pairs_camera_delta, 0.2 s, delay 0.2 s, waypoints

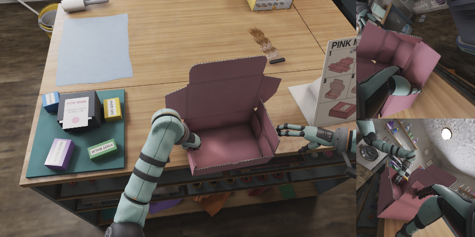R 329 69 722, -44 30 85, -79 -58 -20, 81, tips 13 -11 103, 18 89 104, 4 90 106. L 22 95 797, -25 34 91, -97 -2 -26, 4, tips 13 -43 104, 18 -60 104, 3 -59 104. Base. Camera 1606, 1 -54 -84

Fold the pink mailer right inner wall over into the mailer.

R: position x=-30 y=-22 z=+2 rotation rx=+0.5 ry=-2.3 rz=-7.3 grip=-16 thumb thumb_x=+0 thumb_y=+12 thumb_z=+2 index index_x=+0 index_y=-16 index_z=+2 middle middle_x=+0 middle_y=-11 middle_z=+0 | L: position x=-1 y=+2 z=+3 rotation rx=-0.4 ry=-0.5 rz=+0.1 grip=-3 thumb thumb_x=+0 thumb_y=-23 thumb_z=-12 index index_x=+0 index_y=+13 index_z=-3 middle middle_x=+0 middle_y=+6 middle_z=-2 | base forward=-1 left=+0 turn_left=+0.0
